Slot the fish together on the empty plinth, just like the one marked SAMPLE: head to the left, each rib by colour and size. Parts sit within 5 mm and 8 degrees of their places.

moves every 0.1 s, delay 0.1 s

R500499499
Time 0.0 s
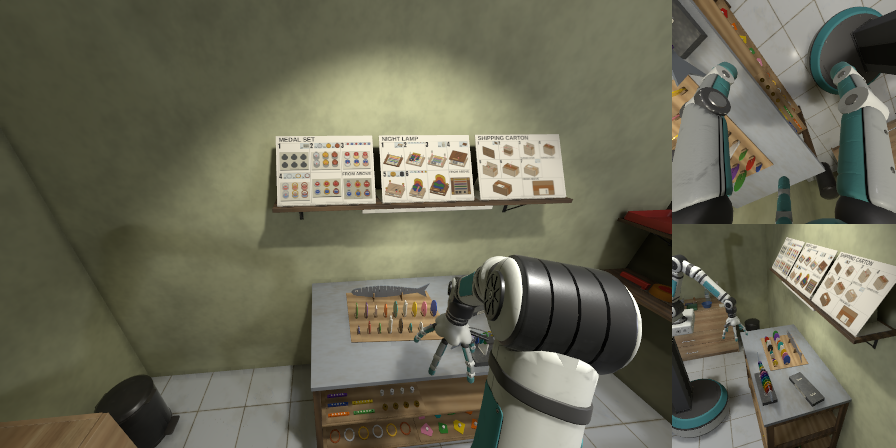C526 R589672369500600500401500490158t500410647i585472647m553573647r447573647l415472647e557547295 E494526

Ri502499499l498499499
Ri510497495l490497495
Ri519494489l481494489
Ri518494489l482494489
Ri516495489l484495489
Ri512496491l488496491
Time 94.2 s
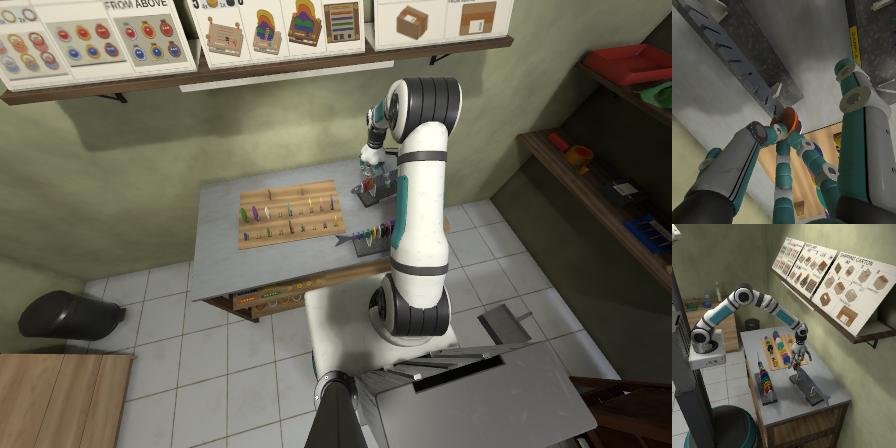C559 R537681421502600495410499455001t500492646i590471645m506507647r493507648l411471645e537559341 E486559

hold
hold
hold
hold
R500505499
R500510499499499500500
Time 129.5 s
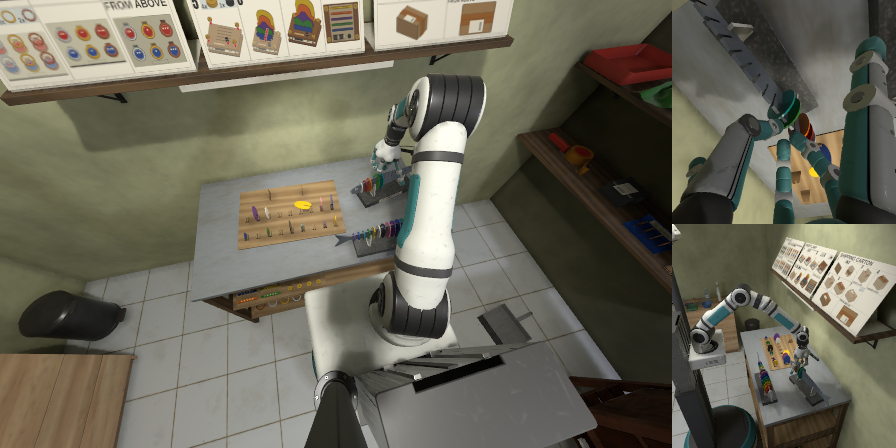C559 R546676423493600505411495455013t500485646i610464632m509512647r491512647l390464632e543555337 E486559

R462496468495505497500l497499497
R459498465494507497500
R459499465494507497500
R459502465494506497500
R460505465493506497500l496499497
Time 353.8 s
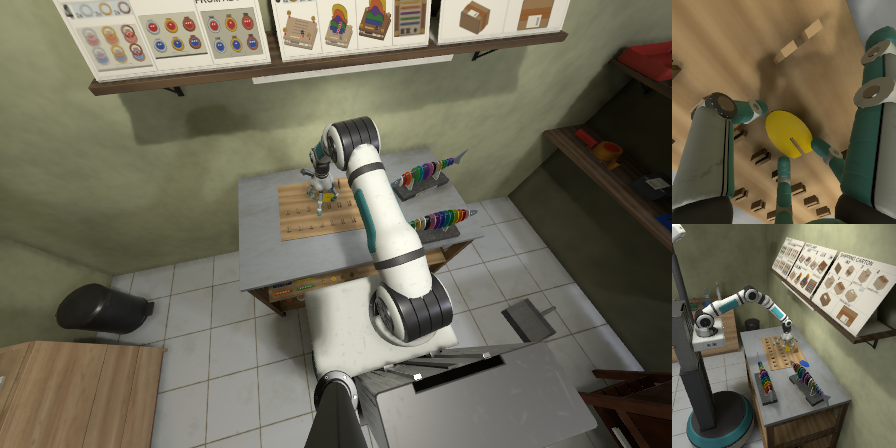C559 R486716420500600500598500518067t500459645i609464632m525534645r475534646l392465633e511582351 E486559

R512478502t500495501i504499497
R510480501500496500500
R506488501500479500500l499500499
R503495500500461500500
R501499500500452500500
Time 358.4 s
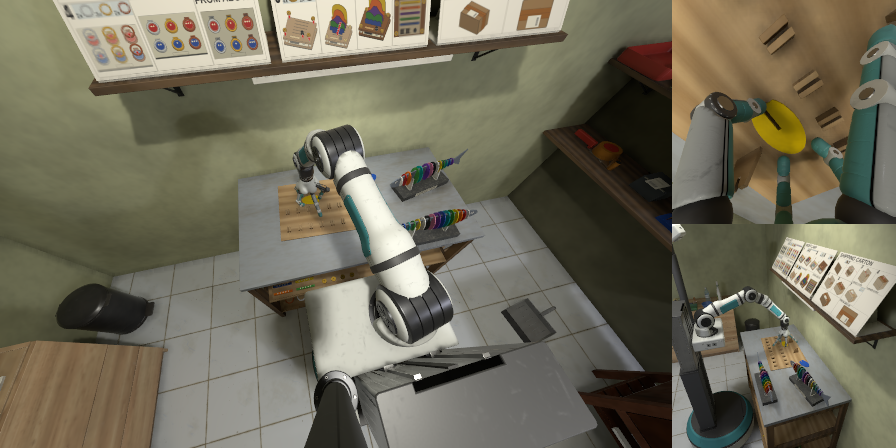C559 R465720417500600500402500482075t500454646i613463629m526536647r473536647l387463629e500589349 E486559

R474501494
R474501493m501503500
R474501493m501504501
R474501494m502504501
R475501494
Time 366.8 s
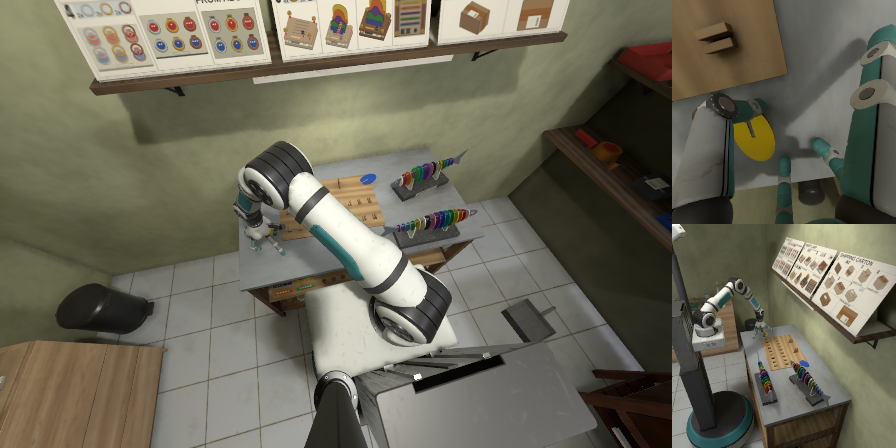C559 R422721360496600503416498445076t500454647i613463629m527537647r473538647l387463629e475577322 E486559

R508501475500493500500
R508501476500489499500
R509501478500487499500
R511501480500486500500
R512501482500486500500m503502501
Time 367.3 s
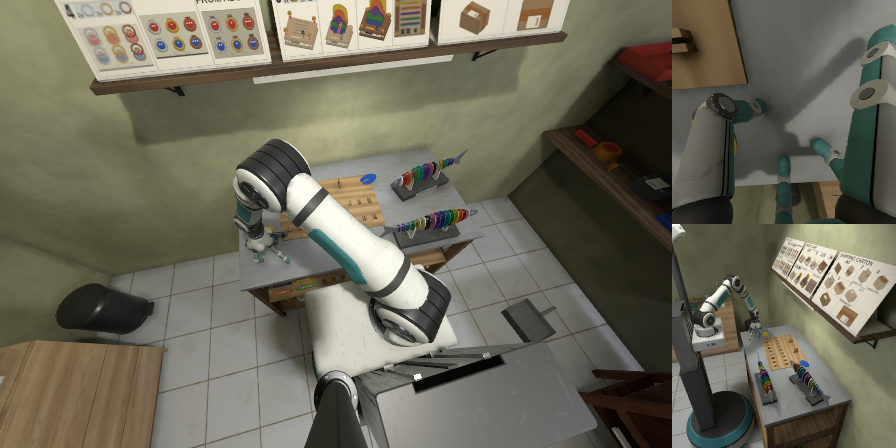C559 R426721349496600502429498430076t500454647i613463629m527538647r473537647l387463629e475572317 E486559

R513501483500486500500
R514501483500486500500m503501501
R515501484500486500500
R514501486500486500500t500500499m503500500
R515502487500486500500
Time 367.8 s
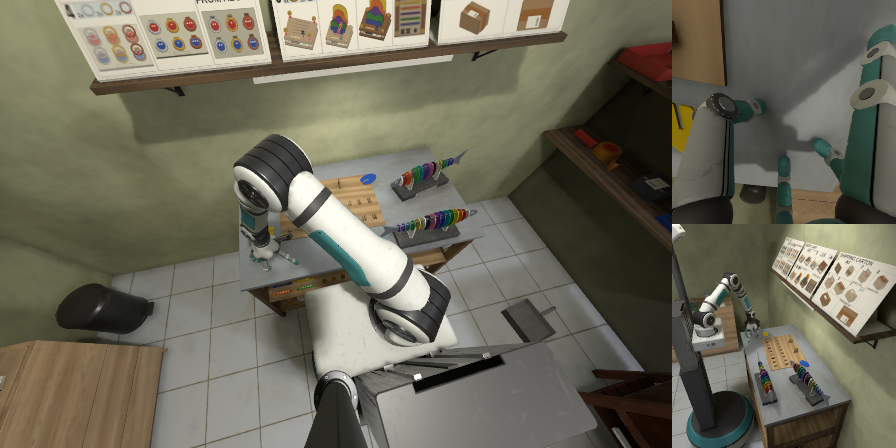C559 R433721341496600500450498414076t500454647i613463629m527538647r473537647l387463629e476568315 E486559

R516501487501486500500m503500500
R517501488501486500500
R518501489500486500500
R519501490500486499500
R518501491500486500500
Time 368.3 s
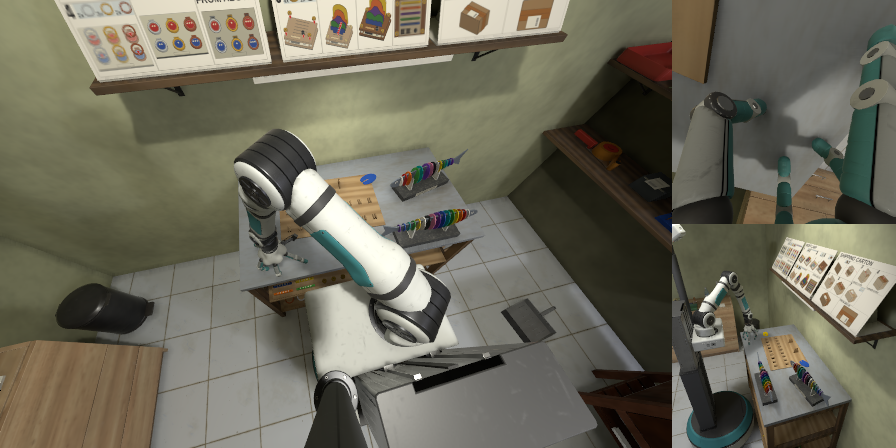C559 R441721335496600499474498403075t500454646i613463629m527537646r473537647l387463629e478565313 E486559

R518501492500486500500t500500501
R517501493501486500500
R516501493501486500500
R515501493500486500500m503501501
R513501494500486500500
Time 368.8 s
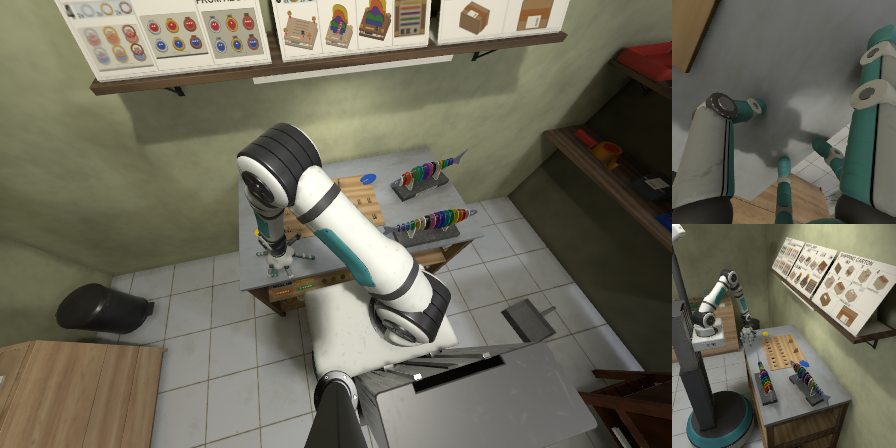C559 R449721332496600499500499400076t500454647i613463629m528537646r473537647l387463629e480562313 E486559

R513501494500486500500
R513501495500486500500m503502502
R512501495500487500500
R507501497500492500500
hold
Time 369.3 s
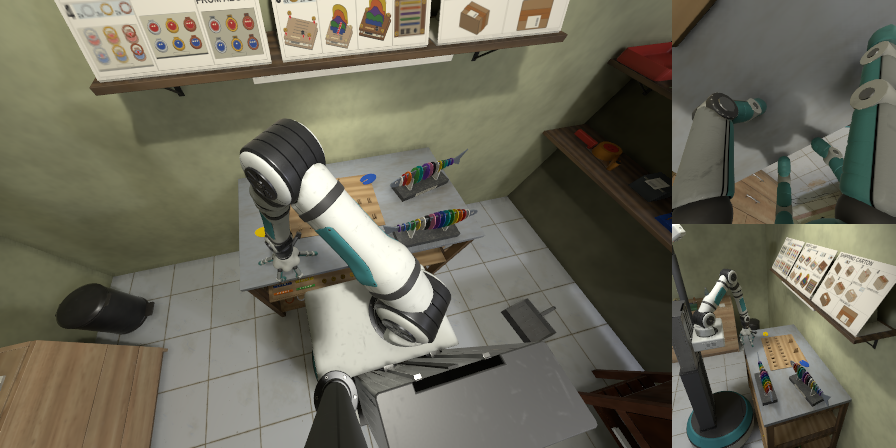C559 R453721330497600498523499403075t500454647i613463629m526536647r473537647l387463629e481561313 E486559

hold
hold
Rt500500499m505504501
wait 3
Rm505504501
hold
hold
R502499499m505504501
R502497499
R502493499
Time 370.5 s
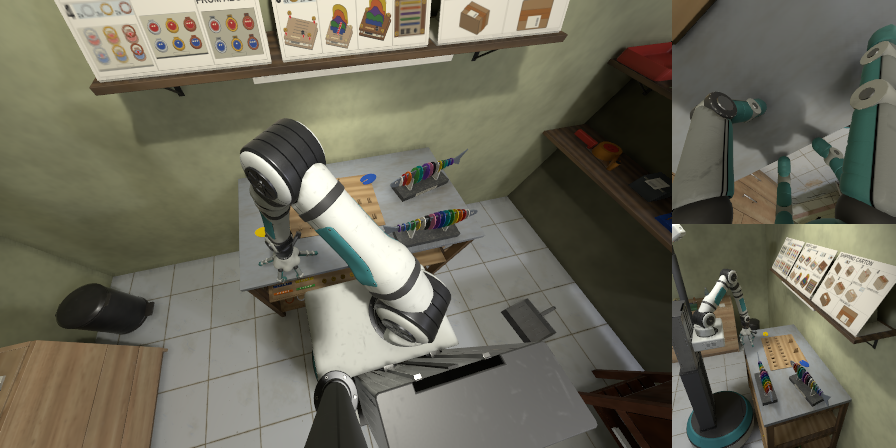C559 R454721330497600498523499403077t500454646i613463629m530539647r473537647l387463629e482561313 E486559

R500489500500501501500m499499500
R496488507500508500500m497498499
R490489514500514499500m496497499
R485491519500517498500
R483492523500518498500
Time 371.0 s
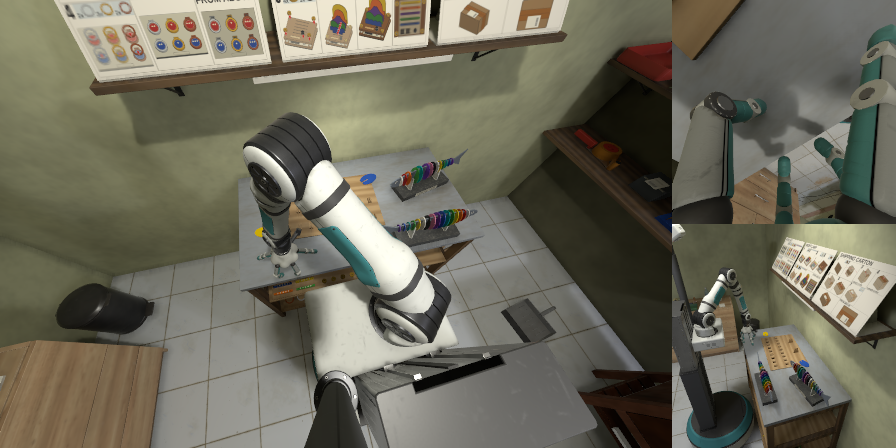C559 R450715334497600498509498400076t500454646i613463629m528538647r473537647l387463629e484559313 E486559

R481493526501518499500
R480493527501517499500
R479494528501517499500
R478494530501517499500
R478495530500517499500
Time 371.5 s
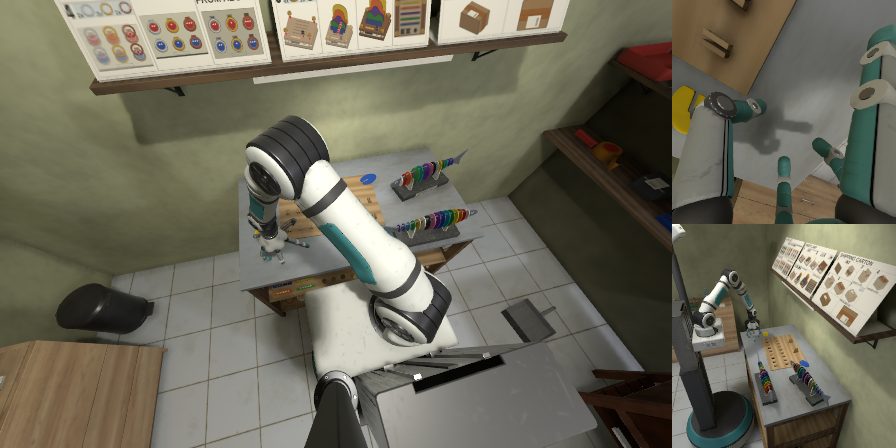C559 R439712349500600500475500403076t500454646i613463629m527537647r473537647l387463629e482564317 E486559

R477496530500518500500
R478497529501518501500
R479498528501517501500
R481499526500517500500
R483500524500517500500
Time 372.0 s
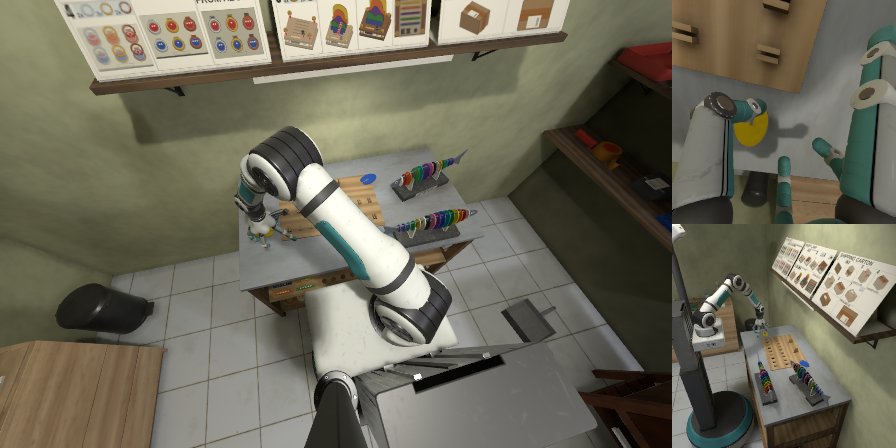C559 R426711365500600500444500417076t500454646i613463629m527537647r473537647l387463629e479573323 E486559

R486501520501517501500
R488503516501519501500
R494502509500528500500
R499500502500537500500
R501498499501540500500
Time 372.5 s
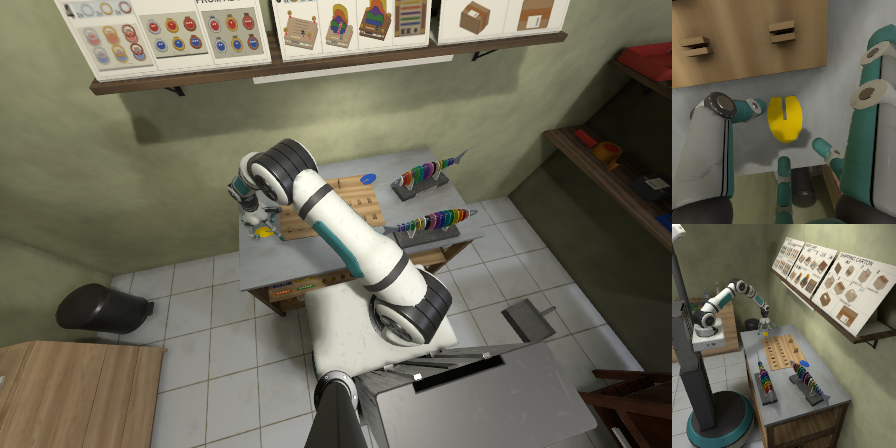C559 R420713374501600499413500450076t500454646i613463629m527537647r473537647l387463629e477580326 E486559

R501499499501538500500
R501506499500524501500
R501512499
R501512499
R501508499
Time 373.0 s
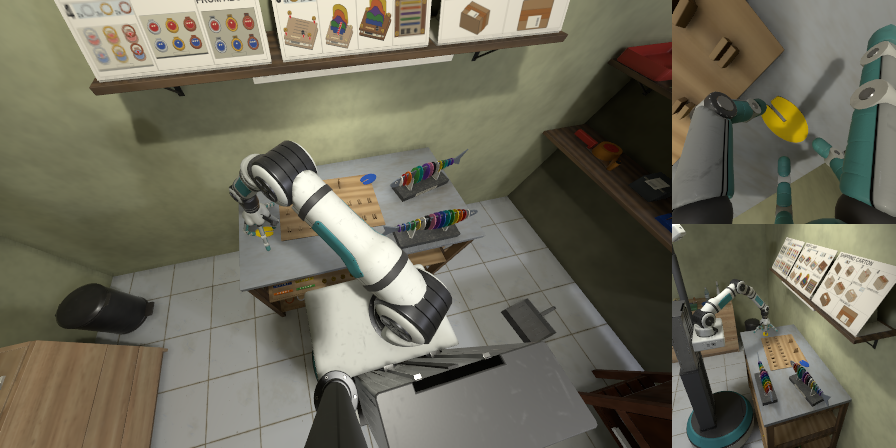C559 R420716374500600500400500493076t500454646i613463629m527537647r473537647l387463629e476583327 E486559

R501503500
hold
R501499499
hold
R501499499
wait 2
R500502498500498501500
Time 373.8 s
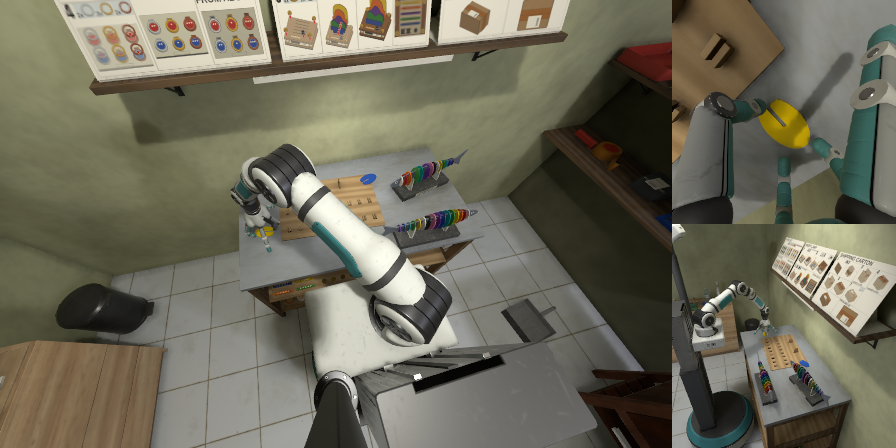C559 R420718374500600500400500492076t500454646i613463629m527537647r473537647l387463629e476583327 E486559

R499504497500496502500
R500506497500497502500
R501506498
R501504499
R500501500t500500501
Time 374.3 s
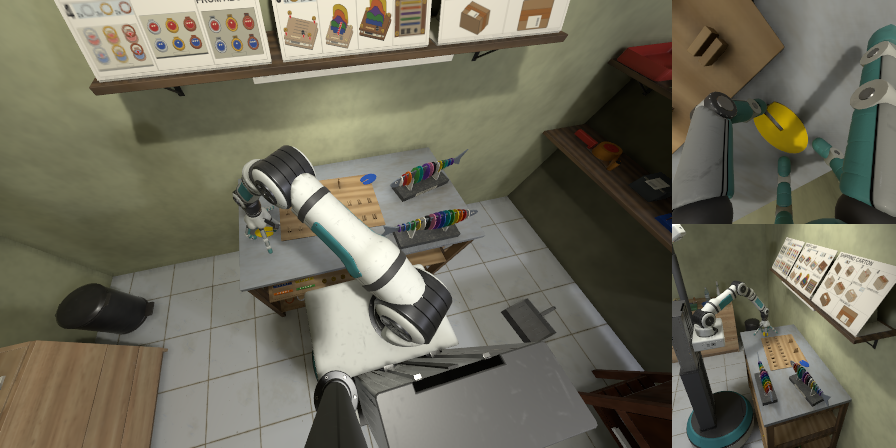C559 R419721373498600500401498488076t500454646i613463629m527537647r473537647l387463629e475585327 E486559

hold
hold
R501501500500499501500
hold
hold
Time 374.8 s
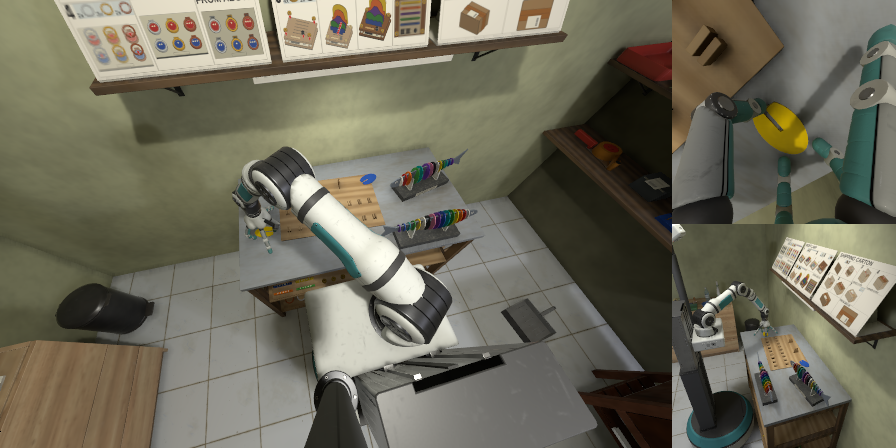C559 R419721373498600500401498488076t500454647i613463629m527537647r473537647l387463629e475585328 E486559

Rt500502500m499499500r501498500
Rt500505500m497496500r503496500
Rt500504499i499500501m498497499r502497499l501500501
Rt500508499i497501503m496495499r504495499l504502504
Rt500510497i493502506m495494498r505493498l506502505
R501501499t500509498i493502506l506502505
Rt500507499i493502506m497495499r503495499l506502505
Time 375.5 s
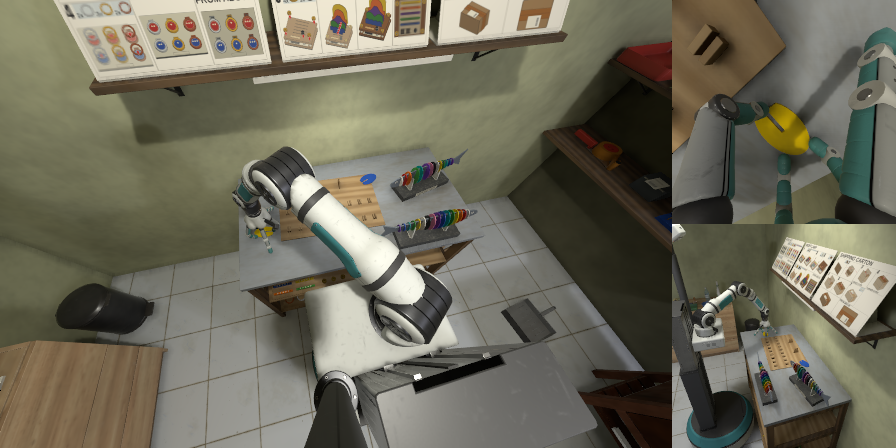C559 R419721373498600500401498488061t500462645i609465633m523532645r477531646l392465633e475585328 E486559

Rt500495502i505498495m501502501r498503501l494498495
R501500499t500494502m501503501r498504501
R499500498500499500500t500493502i504499496m502503501r498504501
R497501497500497500500t500493503i504499496m501502501r499502501
R496501497500491501500t500494502
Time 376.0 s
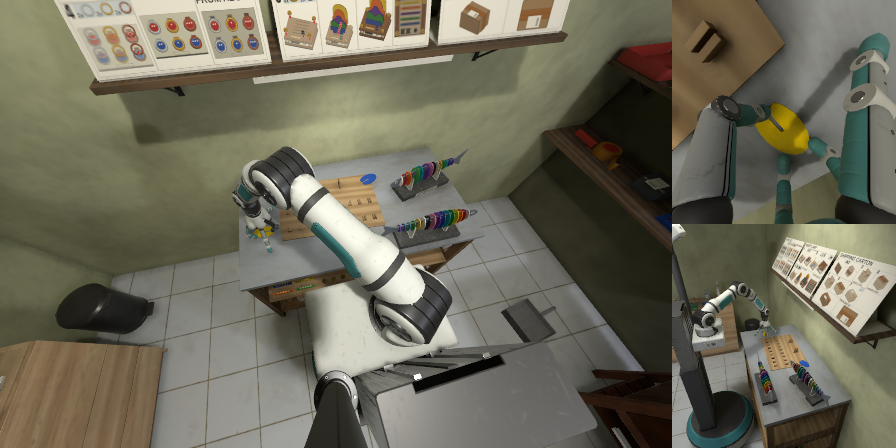C559 R418721373498600500401498486066t500460646i608465634m524534646r475534647l387464630e475586327 E486559

R496501497500485501500i507498494m500499500r500499500
R496502497500482501500t500497501
R496502496499482501500t500499501
R496502495499482501500t500500501i503499497
R496502495500481501500t500502501
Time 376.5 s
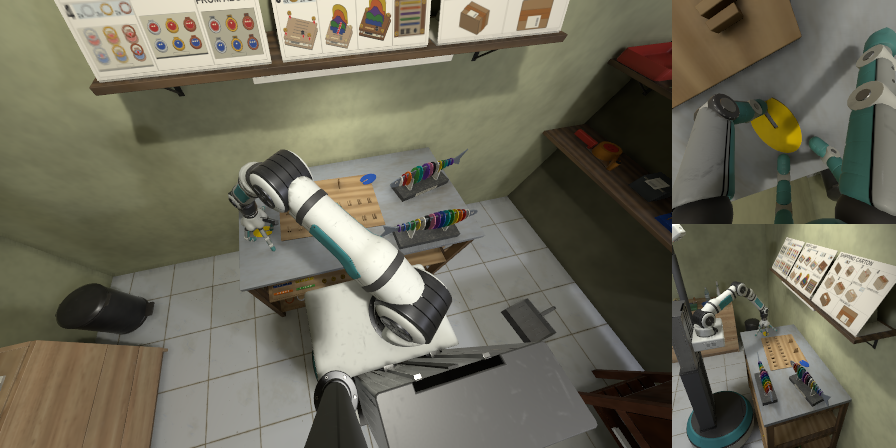C559 R415721372498600499409498459069t500455647i612464630m525533647r475533647l387463629e473587326 E486559

R496503494500481501500t500503500
R496503493499482501500t500503500
R497502492499482501500t500504499
R497502491499481502500t500504499
R497502490499481502500t500504499
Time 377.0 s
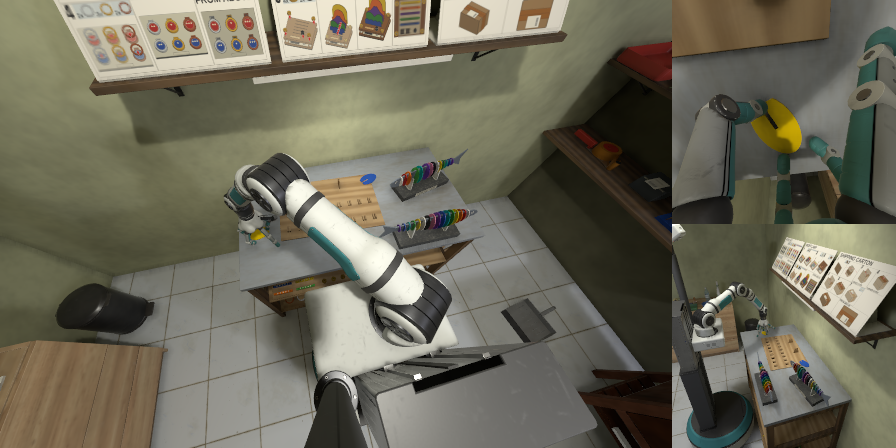C559 R413721368499600499429499430068t500457647i612464630m525533647r475533647l387463629e472587325 E486559

R498502490499482501500t500503500
R499502489499482501500
R500502487499482501500t500502500
R501502487499482500500t500502500
R502502487499481500500
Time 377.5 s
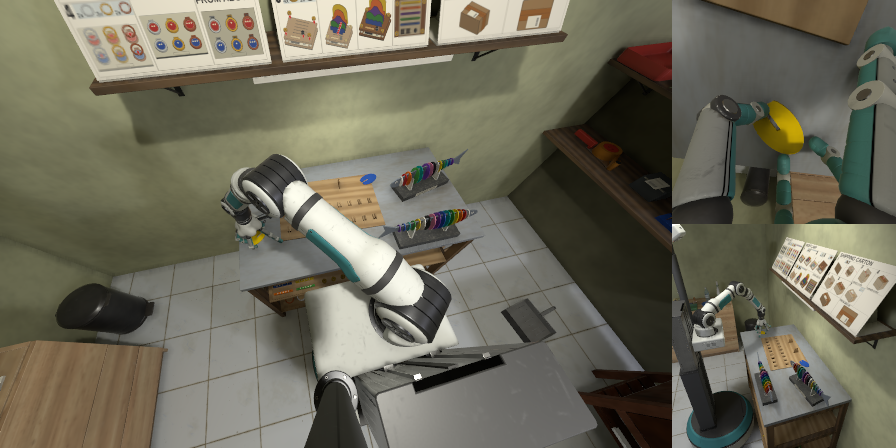C559 R412721363499600498457498410066t500459647i612464630m525533647r475533647l387463629e471586322 E486559

R503502487499481501500
R504501487499482501500r501500500
R505502486499482500500
R506502485499482500500
R506501485498482500500
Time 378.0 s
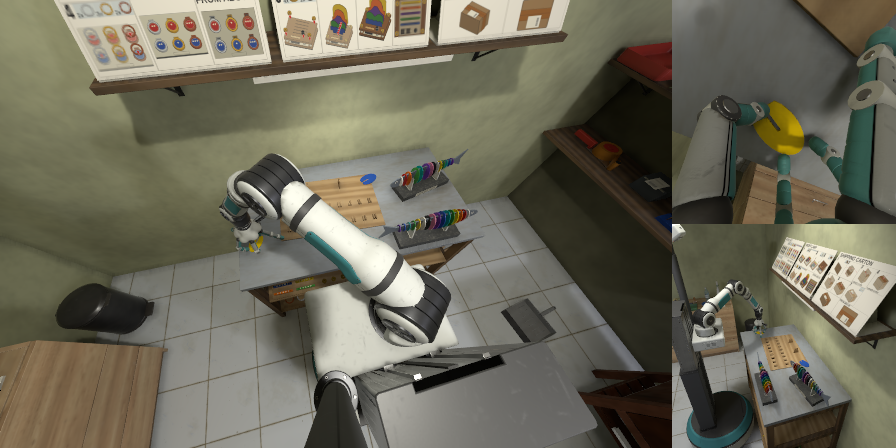C559 R413721357500600499490499400066t500459647i612464630m525533647r476534647l387463629e471582319 E486559

R506501486498482500500
R506502487499482499500
R506502488499482499500
R506502489499482500500t500501500
R505502491499483500500
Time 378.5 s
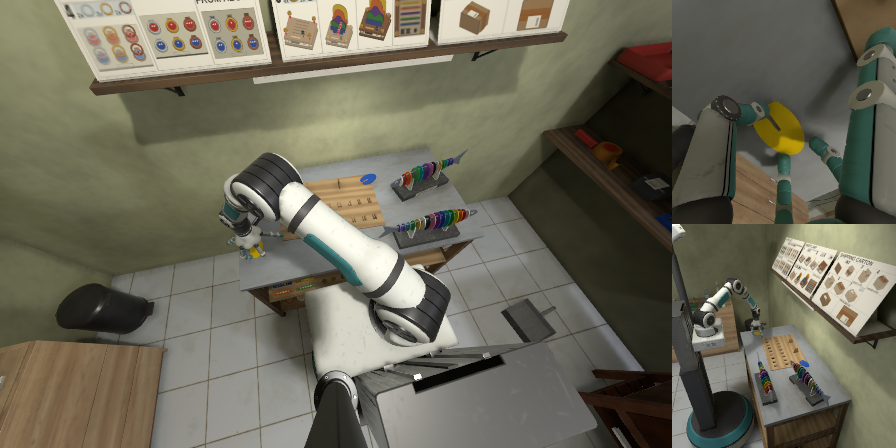C559 R415721351501600498524498403066t500459647i612464630m525533647r476534647l387463629e470579317 E486559

R504502494499489499500
hold
Rt500501500
Rt500500501r500499499
Rt500500501
Rt500499500
hold
Rr500501501
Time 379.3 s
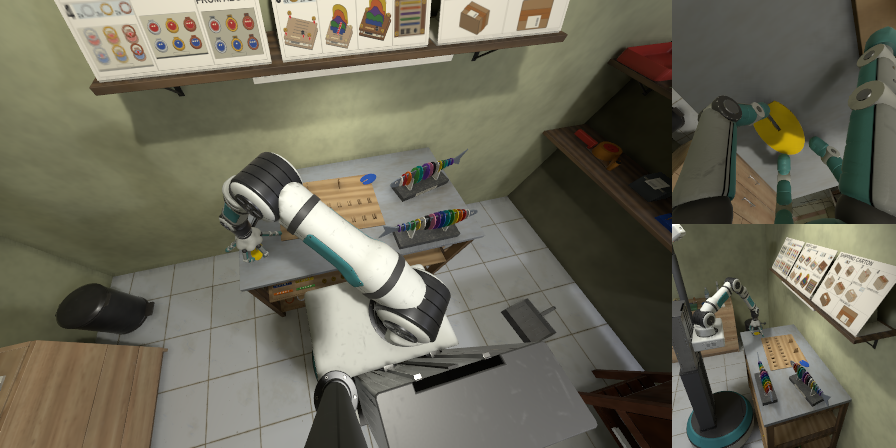C559 R416721349501600499536498407066t500459646i612464630m525533647r476533646l387463629e470579316 E486559

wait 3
Rt500500501
hold
hold
R504501495499492500500
R506501491499484500500
R508501488499482499500
R510501486499482499500
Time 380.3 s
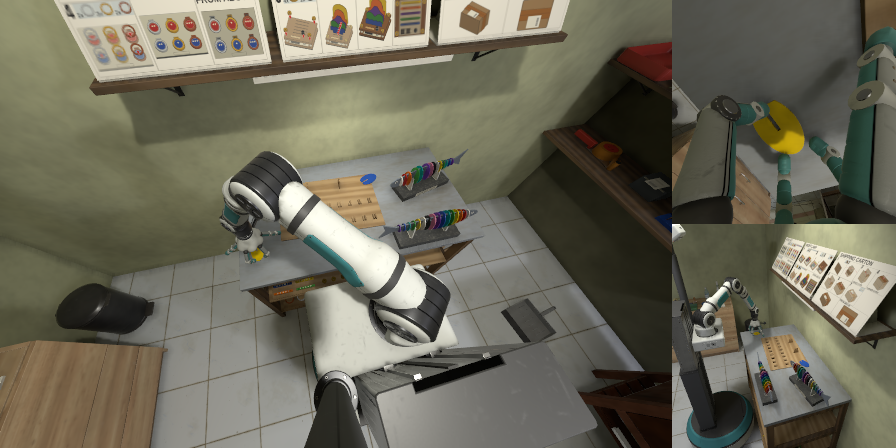C559 R417721347501600499550498413066t500459647i612464630m525533647r476534647l387463629e471577315 E486559

R512501485499481500500
R515501484499481500500
R517501484499482499500
R517501484500482498500
R516501486502484498500
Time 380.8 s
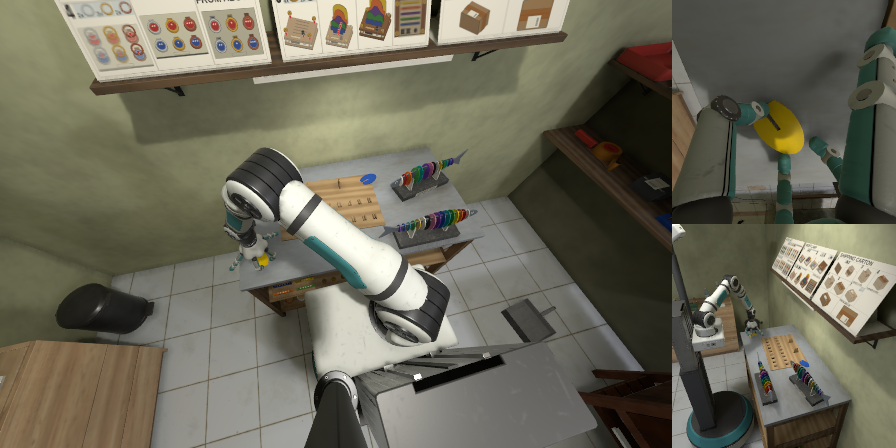C559 R423721340501600499576498436067t500458647i612464630m525533647r476534647l387463629e472572312 E486559

R512501490501491498500
hold
hold
hold
R506501497500506499500t500501500
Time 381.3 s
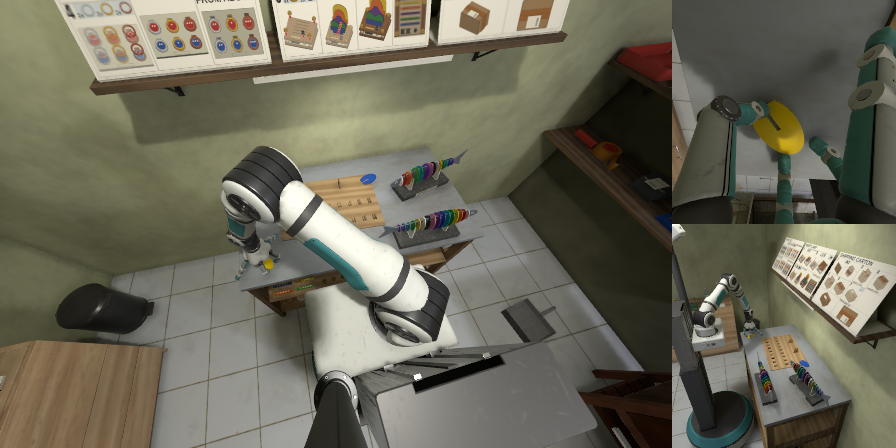C559 R426721337503600501583498445066t500459647i612464630m525533647r476534647l387463629e472571311 E486559

R510501494500512499500
R513501491499514499500
R513501489499515499500
R514501488500515499500
R513501487500516499500t500501499
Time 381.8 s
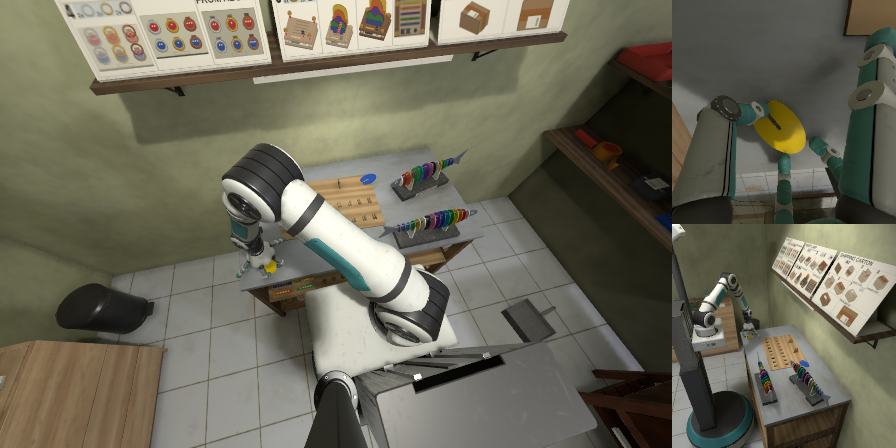C559 R432721333503600501567498425066t500459647i612464630m525533647r476534647l387463629e473568309 E486559

R512501486499516500500
R511501486499516500500r499500500
R509501487500516499500
R507501488500516499500
R507501489499515499500t500499500r499502500
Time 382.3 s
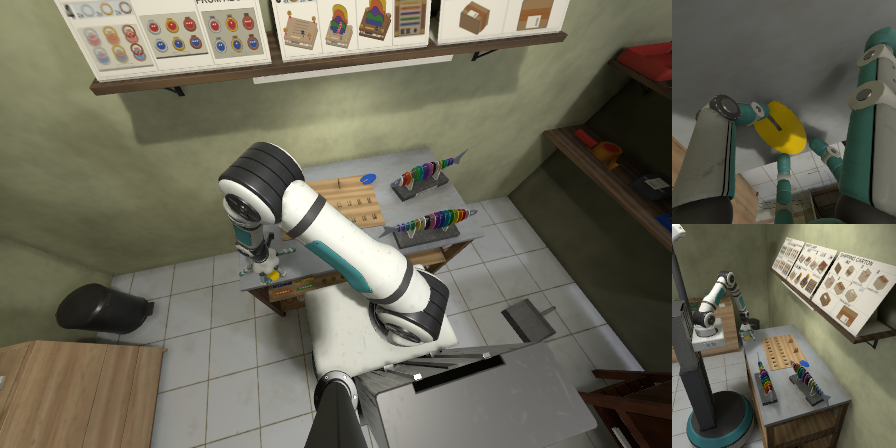C559 R436721326503600500541498409065t500459646i612464630m525533647r477532646l387463629e473566307 E486559

R506500491499513500500t500499501
R504501495500508500500r499502500
Ri501500499m499499500r500500501
R502501499499501499500i501499499m499500500
hold
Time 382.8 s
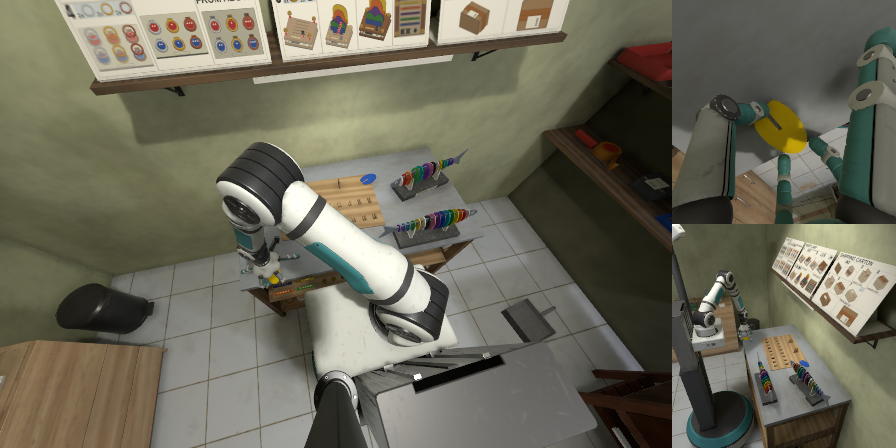C559 R437721324503600499529498404066t500459646i612464630m524533647r476533647l387463629e473565306 E486559

R502501499
Ri501500499
Rr499500500
hold
Rt500501500r499500499
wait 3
R503501496t500500501
R504501493r500500501
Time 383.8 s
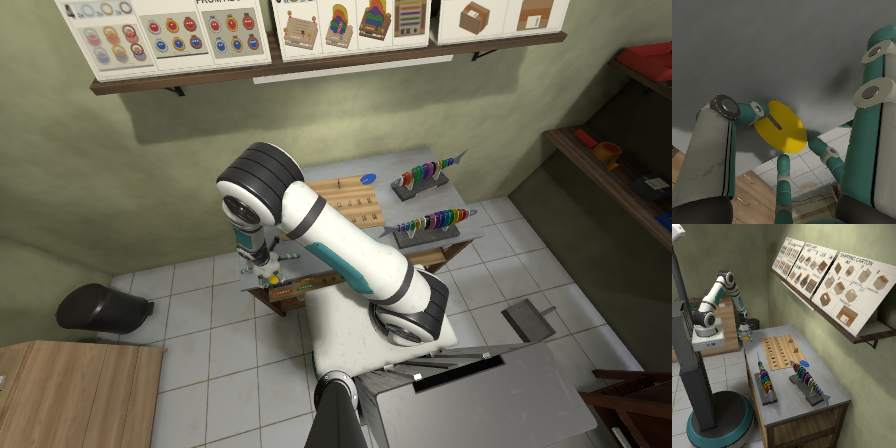C559 R437721324503600499529498404066t500459646i613463629m524533647r475533646l387463629e474565306 E486559

R505501491t500501501
R505501490
R505502491r501500500
R504502493t500502500
R504502494
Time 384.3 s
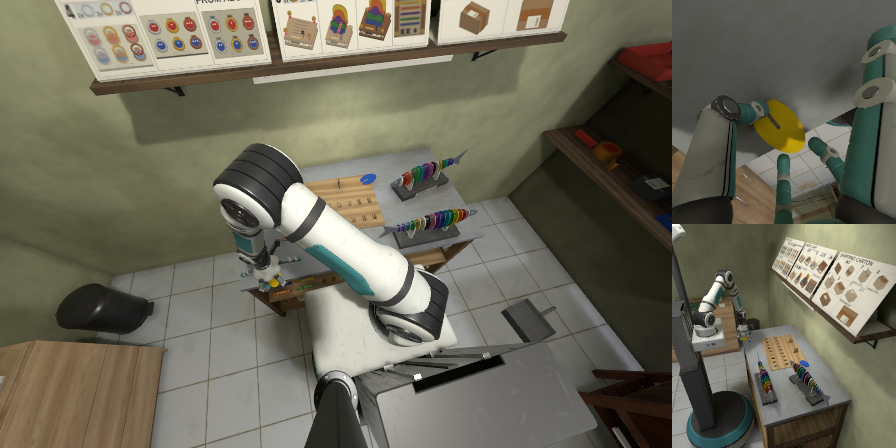C559 R438721320503600499529499404066t500458647i613463629m524533647r475533647l387463629e473564304 E486559

Rt500502499
R503500497
R503498498t500502499
R502495499
R501492499
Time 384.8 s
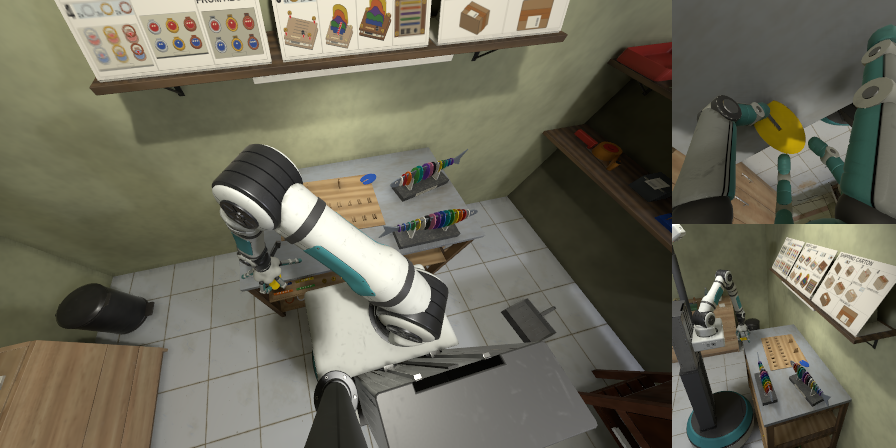C559 R439720319503600499529498404065t500460646i613463629m524533647r476533647l387463629e474563303 E486559

R501489499t500499500
R501487499
R501491500
hold
hold
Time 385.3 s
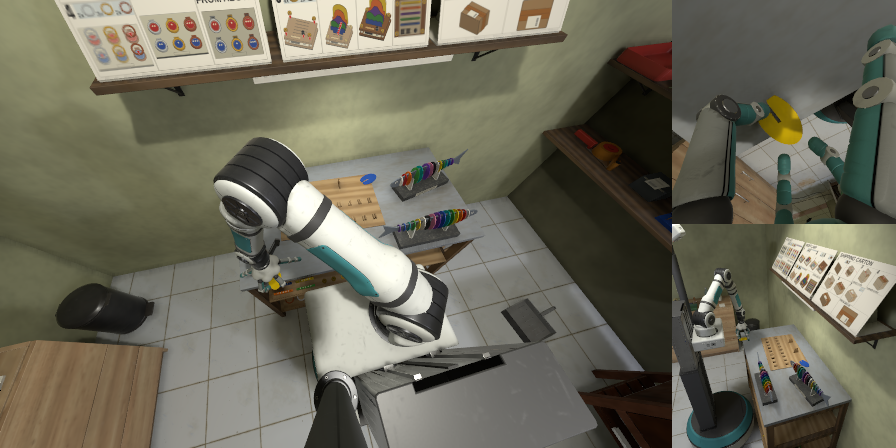C559 R439716319503600498529497404066t500459646i613463629m524533647r476533647l387463629e476560303 E486559

hold
hold
R507497507501508500500t500496500m503503500r498503500
R513495514501515500500t500493500m505506500r496506500
R516495519500517500500t500491500m506507500r495507500
R517496520500518500500
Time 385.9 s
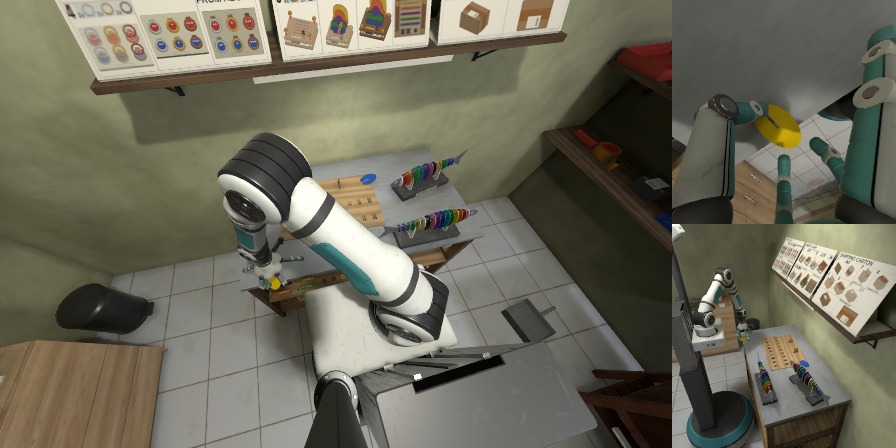C559 R442715323503600498515498401075t500454646i613463629m527537647r473537647l387463629e479559306 E486559

R518496522501518500500m502503500
R519496524501517500500
R521497525501517500500
R523497526501517499500
R524497528501517499500
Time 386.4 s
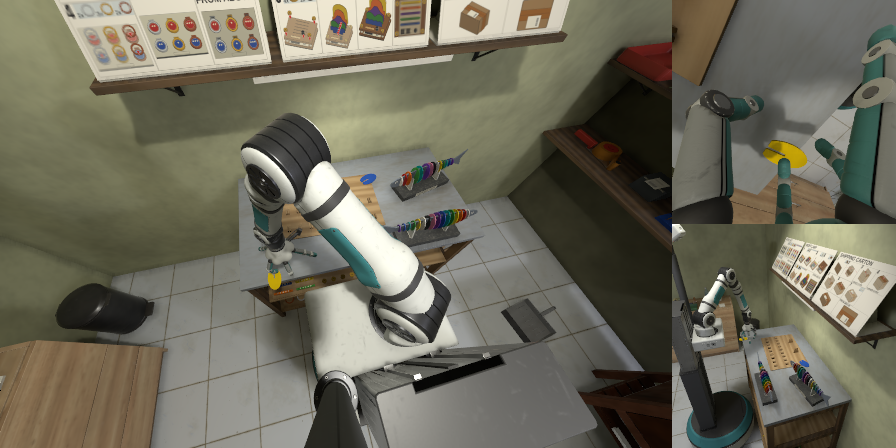C559 R452713336503600498481499402084t500450646i613463629m530540647r471541647l387463629e486557314 E486559

R524497530501518500500
R525497531500518500500
R526496532500517500500
R527497532501517499500
R528497533501518499500
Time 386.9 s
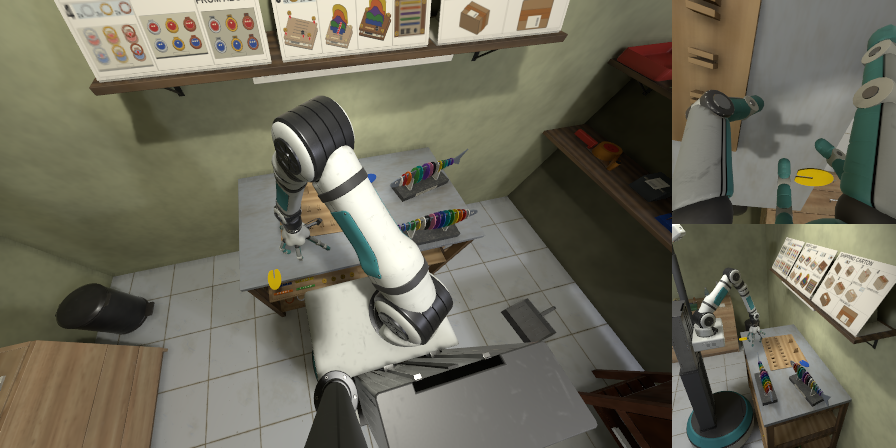C559 R466712354502600497449499414084t500450646i613463629m530541647r471541647l387463629e495557324 E486559

R528497534501518500500
R528497535501517500500
R529498536501517500500
R530498536501517500500
R529497536501517500500
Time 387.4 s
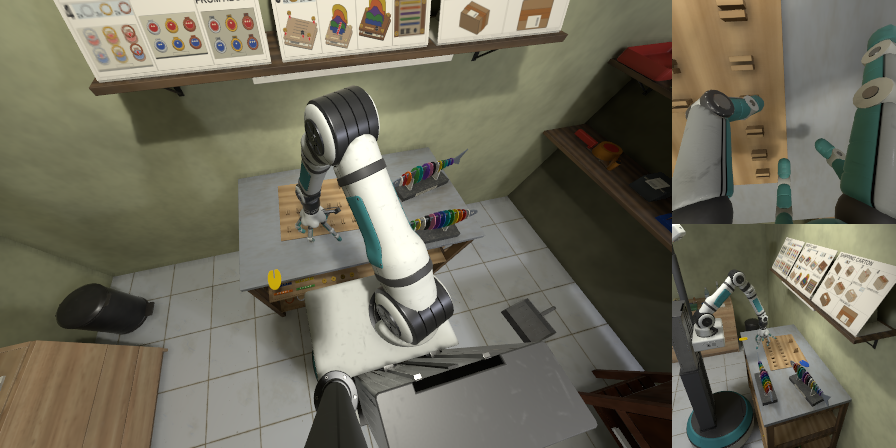C559 R481711374501600498423500436084t500450646i613463629m530541647r471541647l387463629e506559333 E486559

R529497536501518499500
R530498536501518499500
R530498536500517500500
R529498536500517500500
R529499536501517500500
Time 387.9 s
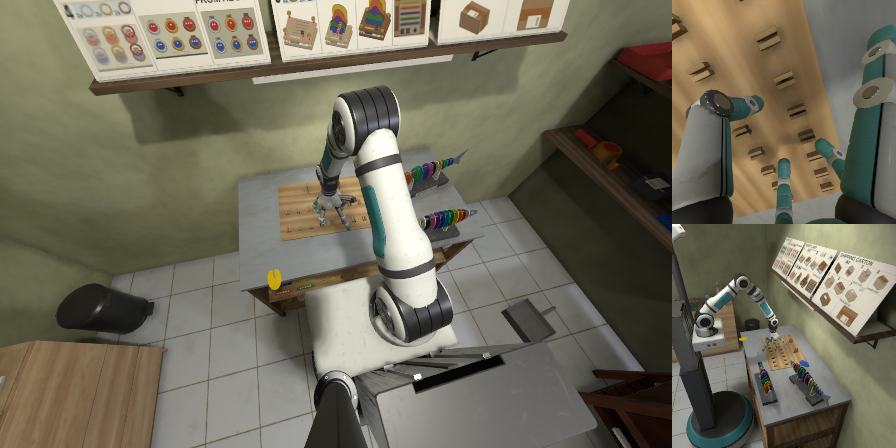C559 R497710394501600497406500465084t500450646i613463629m530541647r471541647l387463629e516564342 E486559

R529498536501517500500
R529498535500518500500
R528499534500518499500
R528499534501517499500
R527499533501517500500
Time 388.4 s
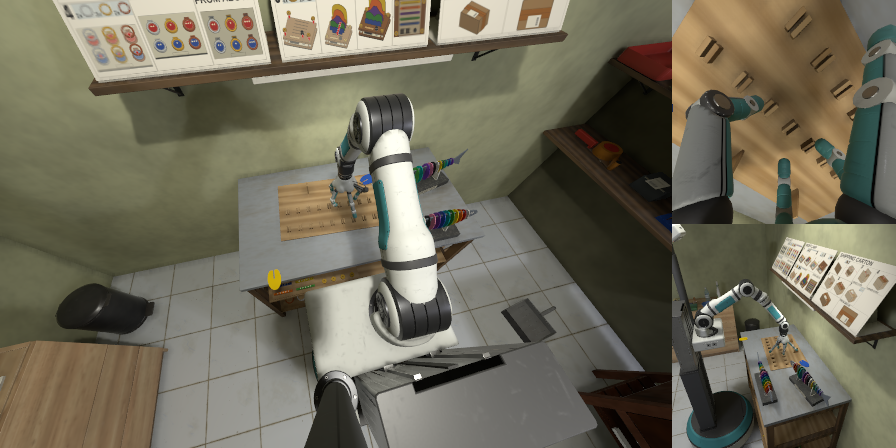C559 R512710414501600497400501499084t500450646i613463629m530541647r471541647l387463629e525572349 E486559

R526499532500518500500
R525499531500517500500
R525500530501517500500
R524500528501518500500
R522500527501517500500
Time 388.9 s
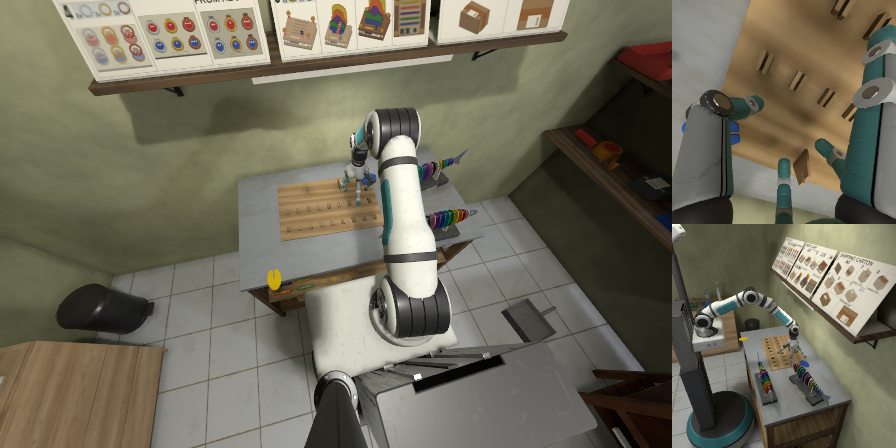C559 R526710432499600497405500532084t500450646i613463629m530541647r471541647l387463629e533583356 E486559

R521500526501517500500
R519500524500517500500
R518500522500517500500
R517501520501518499500
R516502518501518499500
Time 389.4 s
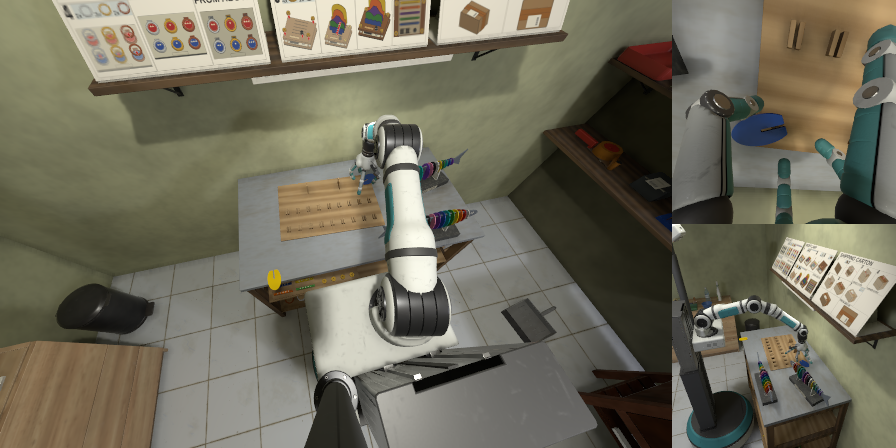C559 R536711446498600497421500562084t500450646i613463629m530541647r471541647l387463629e538597360 E486559

R513502515500519500500
R507501509500528500500
R503500503501538500500
R501499499501543500500
R500498498500544500500
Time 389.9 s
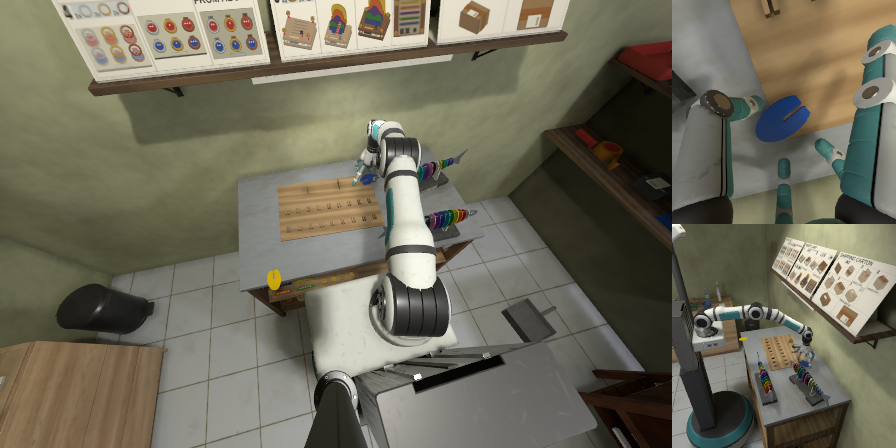C559 R541712451498600499466501594084t500450646i613463629m530541647r471541647l387463629e540603361 E486559

R500499499500543500500
R500499499501543500500
R500499499500544500500
R500499499500541500500
R500499499500525500500
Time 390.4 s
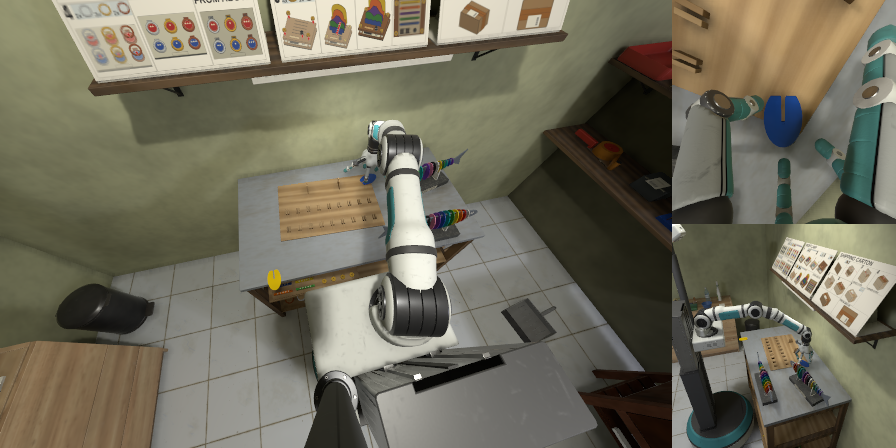C559 R541712451498600500547501588084t500450646i613463629m530541647r471541647l387463629e540601361 E486559

hold
hold
hold
R501499499501518500500
R501500499500534500500
